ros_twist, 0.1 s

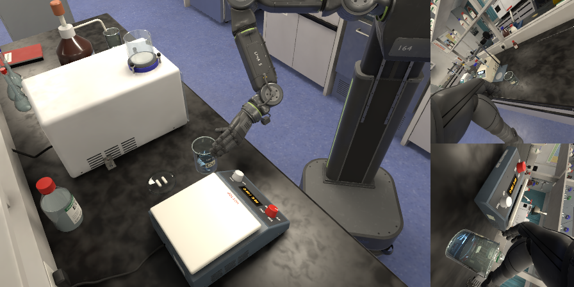R 364 -556 105, 11 -88 -47, 99 12 0, 81, tips 13 -10 103, 18 89 104, 3 90 105, -10 90 102, -24 88 86. L 569 -4 292, 0 0 -100, -100 0 0, 81, tips 13 10 103, 18 -89 104, 3 -90 105, -11 -90 102, -24 -88 86. Camera 1013 -404 789, -68 -16 -72, -18 98 -5

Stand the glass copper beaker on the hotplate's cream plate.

right_twist: {linear: {x: 0.014, y: -0.049, z: -0.068}, angular: {x: 0.00, y: 0.00, z: 0.00}}
right_gripper: {position: 0.081}
right_thumb: {thumb_x: 0.000, thumb_y: 0.000, thumb_z: 0.000}
right_index: {index_x: 0.000, index_y: 0.000, index_z: 0.000}
right_middle: {middle_x: 0.000, middle_y: 0.000, middle_z: 0.000}
right_ring: {ring_x: 0.000, ring_y: 0.000, ring_z: 0.000}
right_little: {little_x: 0.000, little_y: 0.000, little_z: 0.000}
left_twist: {linear: {x: 0.000, y: 0.000, z: 0.000}, angular: {x: 0.00, y: 0.00, z: 0.00}}
left_gripper: {position: 0.081}
left_thumb: {thumb_x: 0.000, thumb_y: 0.000, thumb_z: 0.000}
left_index: {index_x: 0.000, index_y: 0.000, index_z: 0.000}
left_middle: {middle_x: 0.000, middle_y: 0.000, middle_z: 0.000}
left_ring: {ring_x: 0.000, ring_y: 0.000, ring_z: 0.000}
left_little: {little_x: 0.000, little_y: 0.000, little_z: 0.000}
